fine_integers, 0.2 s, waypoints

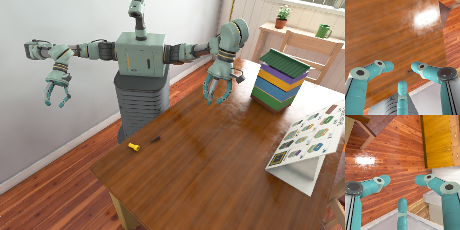R 504 -325 202, 76 -7 -64, 28 -87 42, 50, tips 0 -33 146, 28 17 146, -28 17 146. L 561 374 333, 26 -17 -95, 86 -40 31, 37, tips 0 26 147, 23 -13 147, -23 -13 146. Base. Camera 1182 260 807, -74 -4 -68, -8 100 3
50365,-32532,20209,25469,6324,11531,4954,0,-3276,14645,2824,1661,14638,-2826,1662,14638,56075,37386,33268,24080,15196,1941,3702,0,2644,14675,2296,-1331,14666,-2303,-1320,14635,0,0,0

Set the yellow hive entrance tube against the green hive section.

50371,-32546,20202,25458,6323,11538,5009,0,-3345,14691,2878,1699,14691,-2879,1699,14692,56423,35347,31537,22186,17775,982,3719,0,2670,14683,2336,-1341,14677,-2306,-1299,14658,-8,0,-2
